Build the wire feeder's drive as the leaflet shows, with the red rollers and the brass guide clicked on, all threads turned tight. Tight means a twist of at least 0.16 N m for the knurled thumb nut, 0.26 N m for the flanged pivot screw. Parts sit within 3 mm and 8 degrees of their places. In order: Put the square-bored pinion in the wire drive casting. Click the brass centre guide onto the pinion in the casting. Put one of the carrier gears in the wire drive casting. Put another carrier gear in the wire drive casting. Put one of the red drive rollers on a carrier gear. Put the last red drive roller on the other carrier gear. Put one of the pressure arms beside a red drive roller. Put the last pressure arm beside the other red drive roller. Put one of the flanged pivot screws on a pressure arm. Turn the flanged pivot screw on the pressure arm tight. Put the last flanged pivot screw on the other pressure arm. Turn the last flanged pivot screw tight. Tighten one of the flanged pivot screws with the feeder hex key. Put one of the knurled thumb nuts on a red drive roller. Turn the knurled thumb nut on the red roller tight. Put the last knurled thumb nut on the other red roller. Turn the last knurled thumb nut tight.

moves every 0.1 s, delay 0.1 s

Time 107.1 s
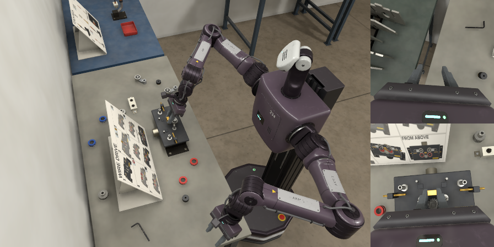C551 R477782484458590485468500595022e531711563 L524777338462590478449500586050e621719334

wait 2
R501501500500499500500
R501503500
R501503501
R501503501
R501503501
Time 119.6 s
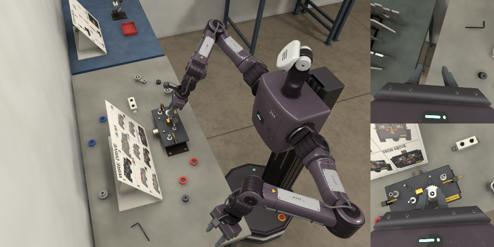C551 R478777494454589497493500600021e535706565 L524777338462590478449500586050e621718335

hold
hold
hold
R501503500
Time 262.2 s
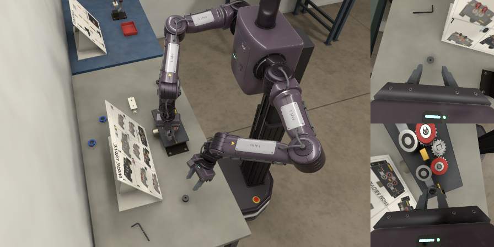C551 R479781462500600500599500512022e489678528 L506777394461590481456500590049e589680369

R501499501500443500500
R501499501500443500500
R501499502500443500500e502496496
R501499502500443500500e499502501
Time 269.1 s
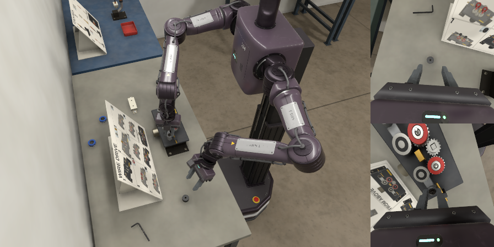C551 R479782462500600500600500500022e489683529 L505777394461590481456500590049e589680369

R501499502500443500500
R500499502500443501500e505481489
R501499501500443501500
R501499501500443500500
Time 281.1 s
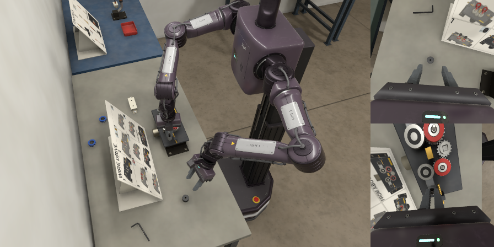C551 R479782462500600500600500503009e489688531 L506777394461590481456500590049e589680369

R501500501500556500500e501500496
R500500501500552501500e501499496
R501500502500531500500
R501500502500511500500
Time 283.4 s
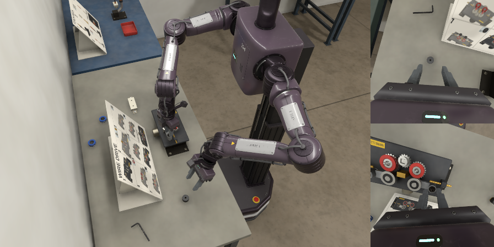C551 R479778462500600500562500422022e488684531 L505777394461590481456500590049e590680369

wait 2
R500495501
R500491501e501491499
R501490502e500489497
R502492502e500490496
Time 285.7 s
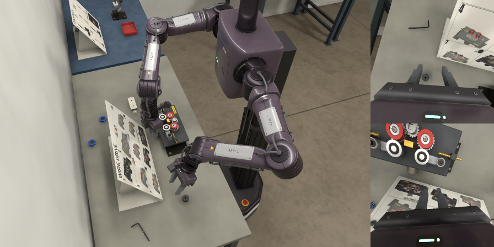C551 R462774457499600500563500422022e469680526 L488776389460590480455500590049e572680363

hold
hold
hold
hold
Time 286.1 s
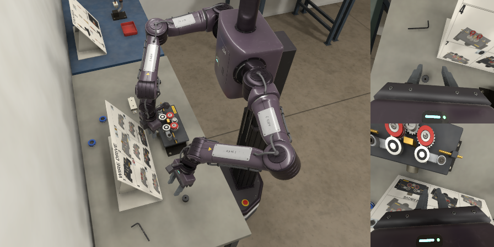C551 R460775456500600500562500422022e469680525 L486777388461590481456500590049e571680363

hold
R500499509500495501500e498494502 L496499495499505498474
R498500518501489502500e497486508 L490500489498510495500
R497500528502483503500e495484516 L485499483497515493500
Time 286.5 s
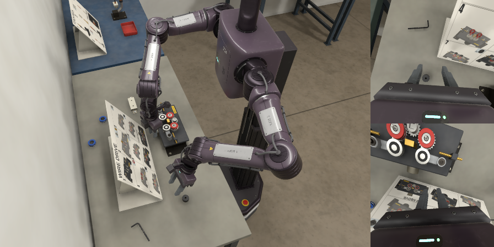C551 R461774458499600500565501424022e469679526 L486777388461590481458501591049e571680363

R497500537503478503500e495487522 L483499477496519491500
R498499541503475504500e495487527 L481498474495522490500
R498499542503473504500e496490529 L480498473495523489500
R497499542503473504500 L479498471496524489500
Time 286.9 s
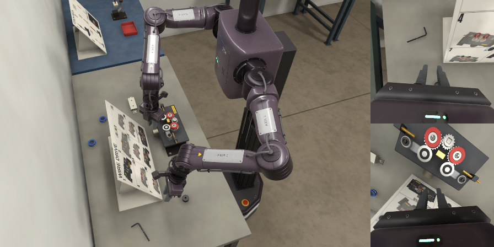C551 R459775472493600503585507448022e467672537 L478777377469594486486510598023e564680363

R497500543503474504500 L479499471497525489500
R497499542503474505500 L479499471498525490500
R497500542503473505500 L479499471498525491500
R498500542503473504500e505488533 L480500472499525491500
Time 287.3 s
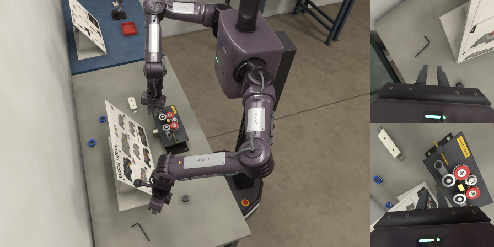C551 R457775491485599503598515488022e466667552 L468777364481598491526513596023e550679364

R498499542504473504500e507491535 L481503475499525491500
R497499541505474504500e509500541 L486515481500525492500
R497500542506474504529e512511547 L491528487501524493500
R497500542507474505500e515517547 L496535493501521494500
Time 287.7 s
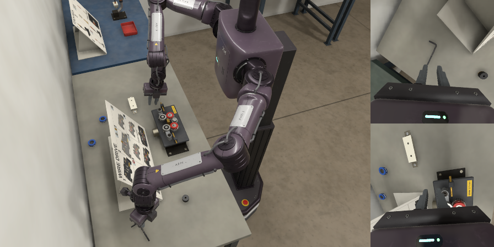C551 R456775509478598501593521529022e470664569 L460781353492600497561508578023e532680370

R498501542508474505500e519515545 L500537498501518495500
R498502543509474504500e522513542 L502530501500512497500
R498501542510475504500e525514540 L502519501500506499500
R498501542510475505500e530516541 L502508501
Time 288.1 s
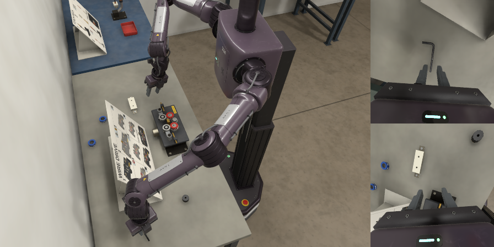C551 R454775527471596502573521565051e479670590 L458796351500600500581500559023e519689379

R497502542510474505500e538514540
R497502542510474504500e542513539 L501499501
R497502541510475504500e545511535
R498502538509476504500e547509530
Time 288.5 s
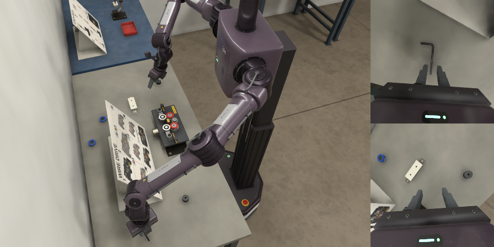C551 R453776546463593504541512591051e496677609 L458798351500600500582500558023e517690380

R498501534508478504500
R498500526506484503500
R499500517504489502500
R500500508502494501500
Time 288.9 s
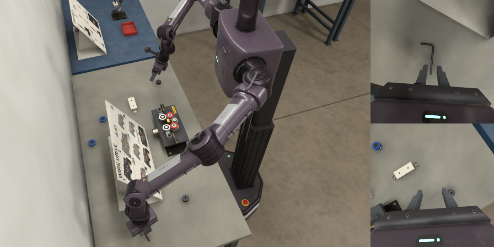C551 R452777561457590502511502599051e515679619 L458798351500600500582500558023e517691381

R501500502501498501500
hold
hold
hold
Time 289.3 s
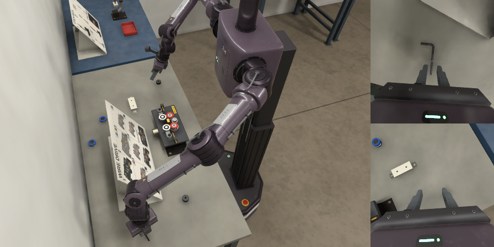C551 R451777563456590502505500600051e519680620 L458799351500600500582500558023e517691381

hold
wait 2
R501500499
hold
hold
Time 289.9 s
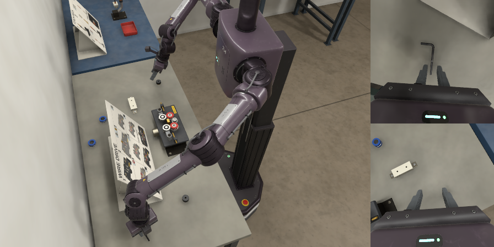C551 R451777563456590502505500600051e518680620 L458799351500600500582500558023e517691381

R501499501
hold
hold
hold
hold
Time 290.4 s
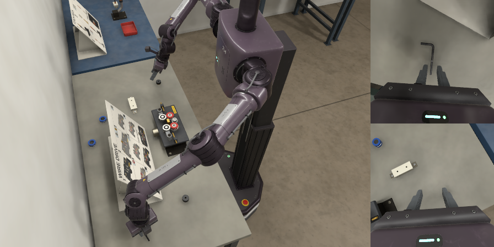C551 R451777563456590502505500600051e518680620 L458799351500600500582500558023e517691381

L502505500
L502510499
L501512499
L502511499
L501506500
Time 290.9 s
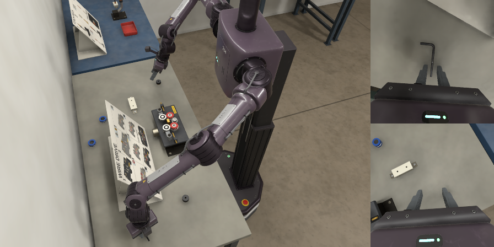C551 R451777563456590502505500600051e518680620 L458803351500600500582500558023e516694383

L502501500500501500476
hold
hold
hold
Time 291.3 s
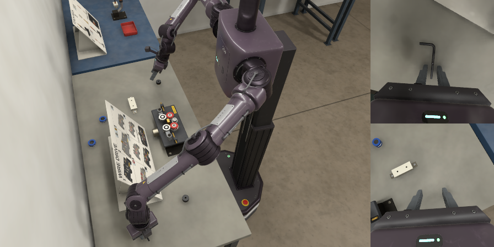C551 R451777563456590502505500600051e518680620 L458804350500600500582500557023e515696384

hold
hold
hold
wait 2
L502488501499499500500
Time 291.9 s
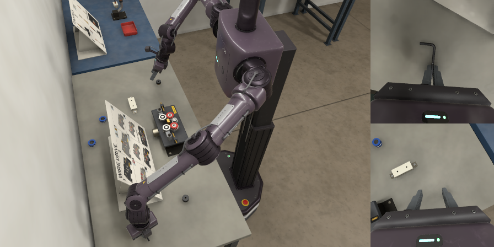C551 R451777563456590502505500600051e518680620 L458804350500600500582500557004e515695384

L502477501
L502464501500496502500
L502455502500492505500
L502449502500490506500
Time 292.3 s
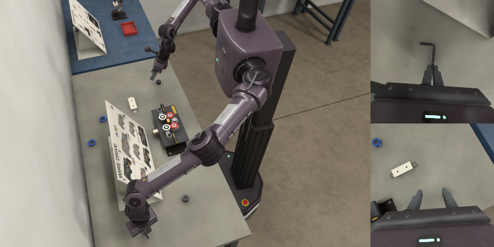C551 R451777563456590502505500600051e518680620 L458795351499600499580502560004e519688378

L502448503499490506500
L499452509499489507500
L499460515500488508500
L512477520501486510500
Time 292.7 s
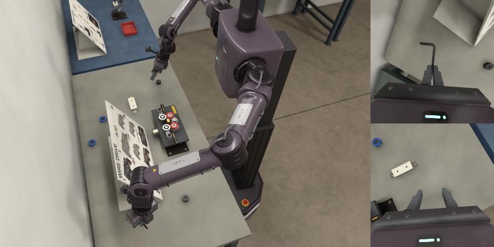C551 R452777563456590502505500600051e518680620 L458773352488599497569511572004e534677369

L528493522502484511500
L540499520504484512500
L546500517505485512500
L547500519505484512500
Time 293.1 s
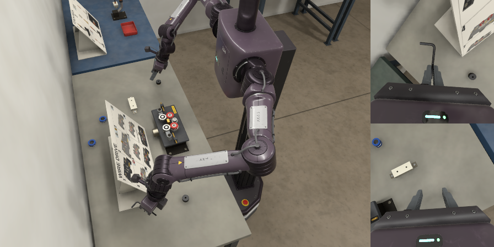C551 R451777563456590502505500600051e518680620 L468767361473596495548518586004e558677363

L541500525507484512500
L526500538511485512500e545504511
L509501550514487511500e526504508
L499501555515489509500e511504504
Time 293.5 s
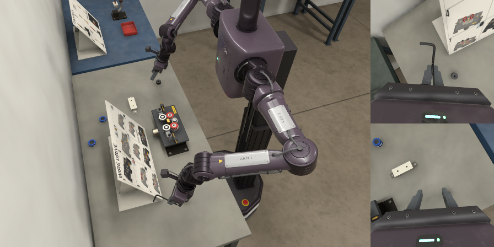C551 R452777562456590502505500600051e518680620 L485767373457590497522514597004e585679366

L494500555516490509500
L493501554516490510500
L494501554516490509500
L494499554516490509500
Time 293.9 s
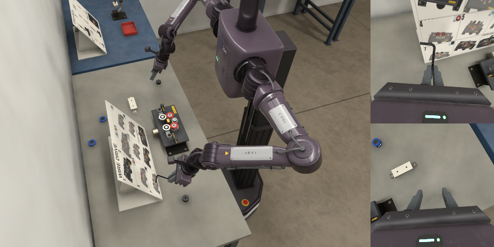C551 R451777563456590502505500600051e518680620 L483768397444582509505492600004e587680367

L494499554516490510500
L493500554516490510500
L492500553516490510500
L493500553516490509500e453520497
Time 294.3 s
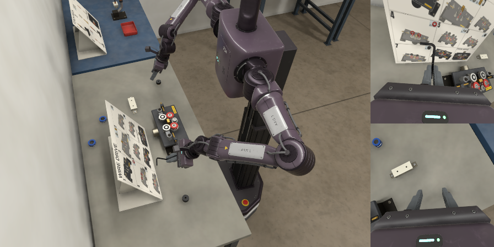C551 R452777563456590502505500600051e518680620 L480768421431570518492468594004e578680364

L494500553516490509500e451535503
L494499554516489510500
L493498552515489510500
L494499552515489510500
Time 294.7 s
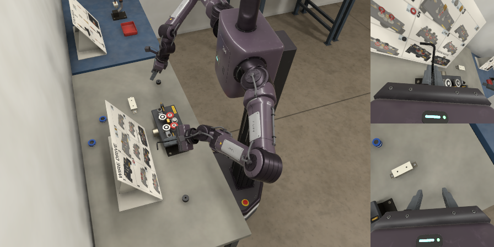C551 R451777563456590502505500600051e518679620 L476768444419555521483444581004e556694365

L494499552516489510500
L494499552516489510500e479567550
L494498551515490510500e500566556
L495498550515489510500e515562561
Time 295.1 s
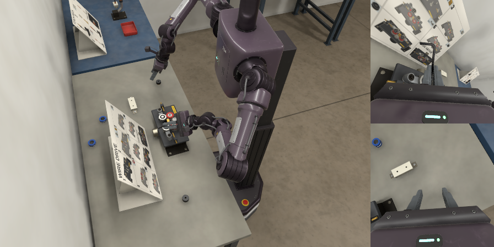C551 R451777563456590502505500600051e518679620 L473768468410538519481424561004e540722383

L495498550516489510500e523553565
L494498550516491510500e527542566
L493499550517493509500e528531565
L493500551518495509500e525521562
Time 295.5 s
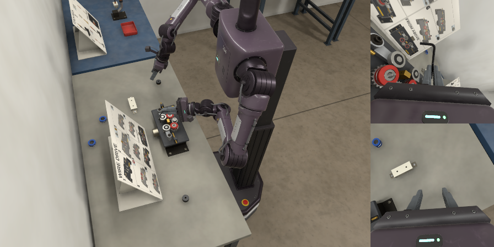C551 R452777563456590502505500600051e518680620 L470768490403521511484409538004e549746411

L494500551519498509500e514511557
L494500546519501509500
L495502539516502508500
L497507525510501505500
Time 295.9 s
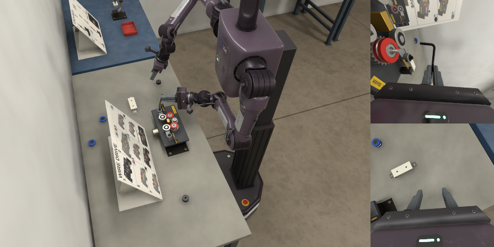C551 R451777563456590502505500600051e518679620 L467768513401505510496401509004e556752436

L500510511504501502500
L501506502
L501501499
hold
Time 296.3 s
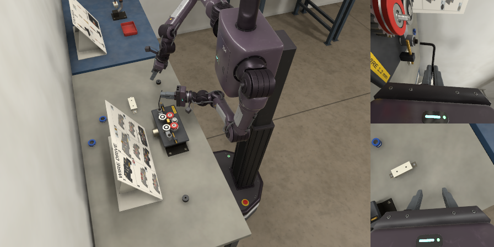C551 R451777563456590502505500600051e518679620 L466771520401500512500400500004e556752444

hold
hold
hold
L501499498
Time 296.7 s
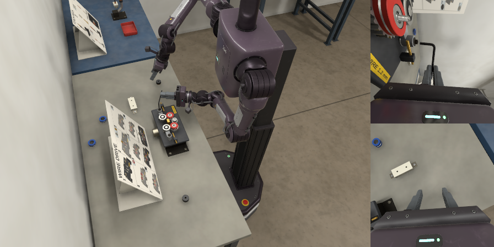C551 R451777563456590502505500600051e518679620 L466771520401500512500400500004e556752444

hold
hold
hold
hold
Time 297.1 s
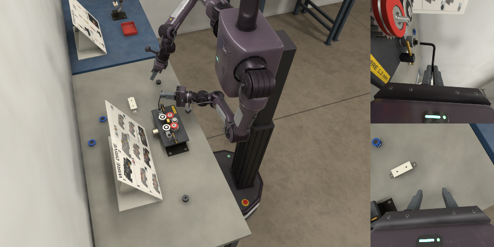C551 R451777563456590502505500600051e518679620 L466771519401500512500400500004e556752444

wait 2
L502500498501499500500
L502501497501499499500
L502502498
L502503499
L502503499
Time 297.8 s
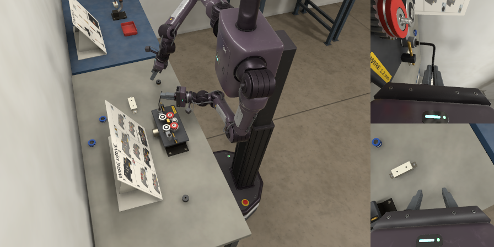C551 R451777563456590502505500600051e518679620 L467772519401501511499400499004e557752444

L501502499
hold
L501500499
hold
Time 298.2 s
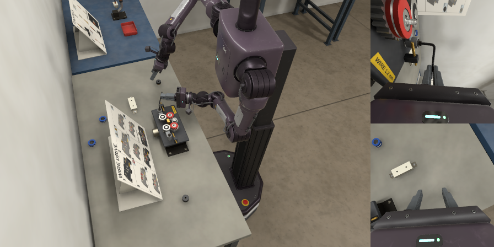C551 R451777563456590502505500600051e518679620 L467773519401501511499400500004e557752444

hold
L502500499501502500500
L504500499501504500500
L505500499500507500500
L506500498500509500500
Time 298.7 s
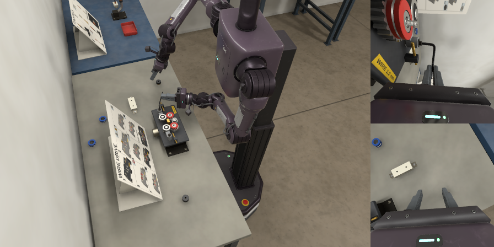C551 R451777563456590502505500600051e518679620 L467773519401501515499400499004e557752442

L506499498500509500500
L507500498500510500500
L507500497500510500500
L507499497500510500500
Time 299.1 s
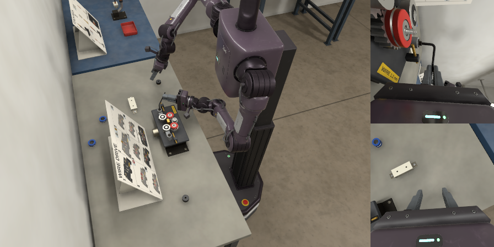C551 R451777563456590502505500600051e518679620 L470773518405501530499400500004e555751431

L507499497500509500500
L506499497500508500500
L505500498500506500500
L504500498500503500500
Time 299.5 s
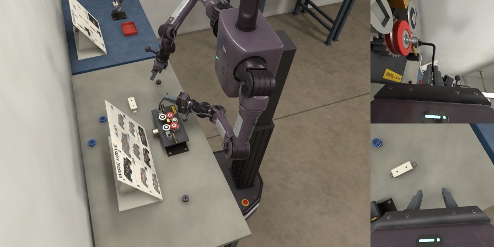C551 R451777563456590502505500600051e518679620 L472773517410501543499400500004e553749420

L503500498500501500500
hold
L502499499
hold
hold
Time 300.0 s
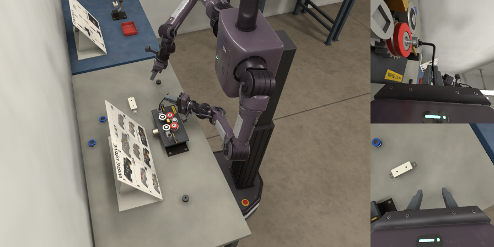C551 R451777563456590502505500600051e518679620 L472773517411501545499400500004e552748418

L503499498501502500500
L504499498500505500500
L504500498500507500500e491494485
L505499497500507500500e490493485
L504499497500506500500
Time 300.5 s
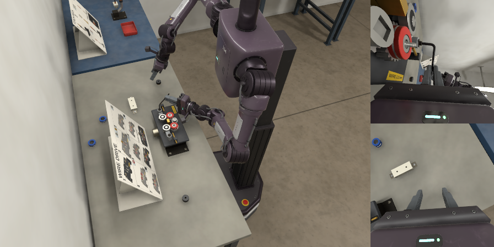C551 R451777563456590502505500600051e518680620 L473773517414501551499400500004e550747414

L503499498500505500500
hold
hold
hold
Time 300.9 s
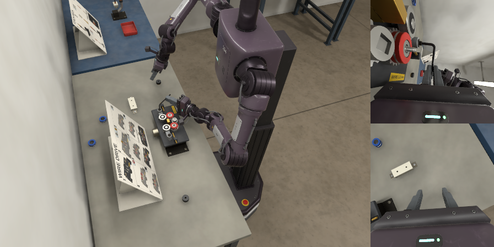C551 R451777563456590502505500600051e518680620 L474773516418501557499400500004e548745409

L502499499501502500500
L503499498501505500500
L504499497500507500500
L505500497500508500500
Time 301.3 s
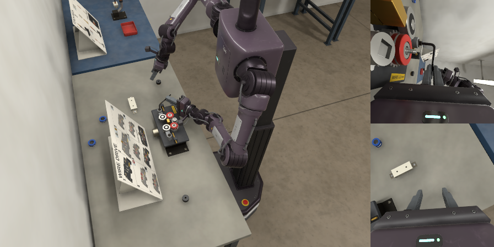C551 R451777563456590502505500600051e518680620 L475773516421501561498400500004e548744407

L504500497500507500500
L503500498500505500500
L502499498
hold
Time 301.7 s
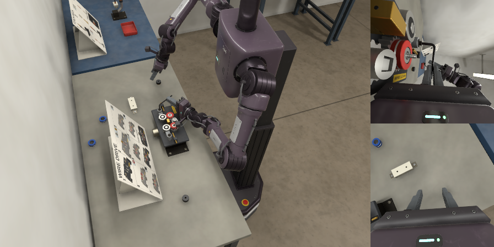C551 R451777563456590502505500600051e518680620 L476773515427501568498400500004e545741402

hold
L501500500500498500500
L500500501500497500500
L499500501500496500500
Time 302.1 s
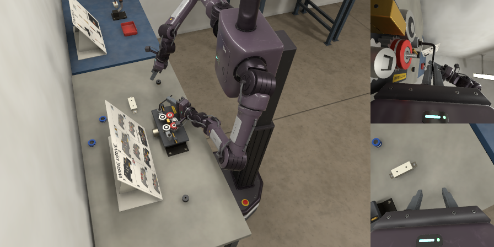C551 R451777563456590502505500600051e518680620 L476773515425501566498400500004e546741403

L498499501500496500500
L498499501500497500500
L499499501501498500500
hold
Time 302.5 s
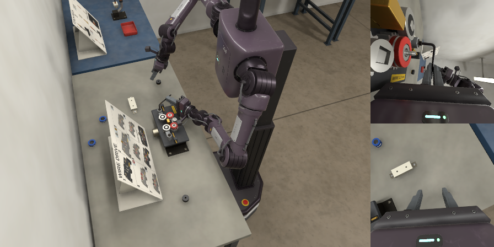C551 R451777563456590502505500600051e518680620 L475773516422502562498400500004e547743406

hold
L501498500500500500500
L501496500
L501493499
L501492499
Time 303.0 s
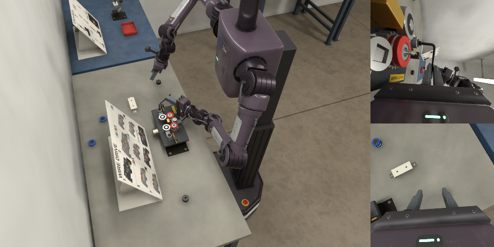C551 R451777563456590502505500600051e518680620 L474773516421502562498400500004e547743406

L501494499
hold
hold
hold
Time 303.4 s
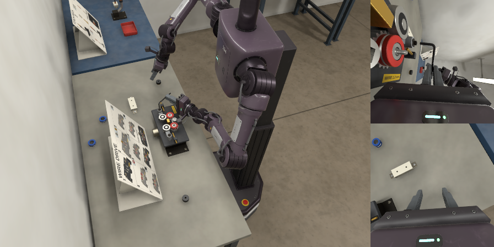C551 R451777563456590502505500600051e518680620 L474771516422501562498400500004e547743405

L504492493
L508484484500501501500
L511479474500503501500
L514478465500504500500
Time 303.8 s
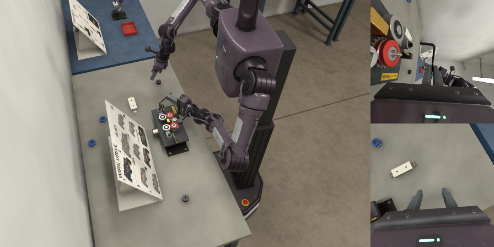C551 R451777563456590502505500600051e518680620 L476766511422501563499400500004e548741401

L517486457500504500500
L519496453500504501500e514467461
L520504452501505501500e515466466
L519510454501505501500e517469473
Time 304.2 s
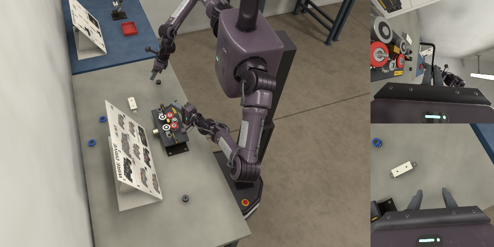C551 R451777563456590502505500600051e518680620 L483762492426502568499400501004e553727383

L517513457500504501500e515474480
L514515463500503501500
L509515477500502501500
L505514491500501500500
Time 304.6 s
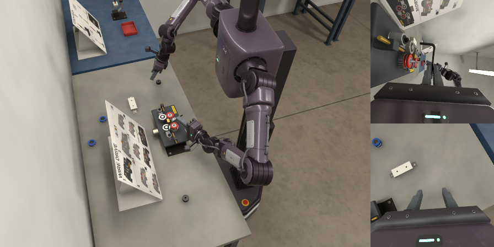C551 R451777563456590502505500600051e518680620 L490768474430501572499400501004e560716374

L502508498
L501503499
L501500500
hold
